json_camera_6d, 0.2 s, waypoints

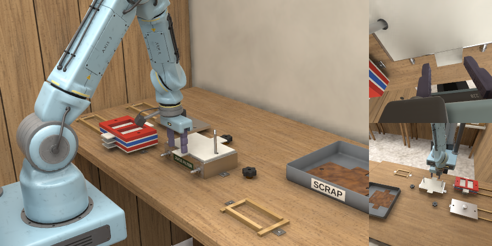R -34 56 1465, 5 94 35, 57 26 -78, 53. Base. Camera 634, -5 -94 -35
{"arm": {"position": [-0.034, 0.056, 1.465], "rotation": [0.818, -0.237, 0.523, 0.572, 0.258, -0.778], "gripper": 0.053}, "base": [0.000, 0.000, 0.000]}

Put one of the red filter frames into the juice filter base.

{"arm": {"position": [-0.064, 0.037, 1.496], "rotation": [0.818, -0.236, 0.525, 0.573, 0.257, -0.778], "gripper": 0.053}, "base": [0.000, 0.000, 0.000]}
